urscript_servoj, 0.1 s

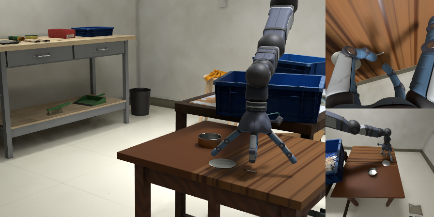R joints -17 59 25 -1 -79 -5, 570 179 33, 10 3 -99, 91 39 11, 23, tips 0 -20 132, 114 0 129, 0 20 133, -115 0 129. Torso joints 256. Base. Camera 1733 753 484, -77 -60 -22, -62 79 0
servoj([-0.3017, 1.0379, 0.4420, -0.0133, -1.3744, -0.0920])
rq_move(215)
set_thumb([0.000, -0.020, 0.132])
set_index([0.114, 0.000, 0.129])
set_middle([0.000, 0.020, 0.133])
set_ring([-0.115, 0.000, 0.129])
set_torso([0.256])
set_base([0.000, 0.000, 0.0000])

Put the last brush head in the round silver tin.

servoj([-0.3017, 1.0210, 0.5034, -0.0148, -1.4185, -0.0905])
set_index([0.113, 0.000, 0.130])
set_torso([0.233])
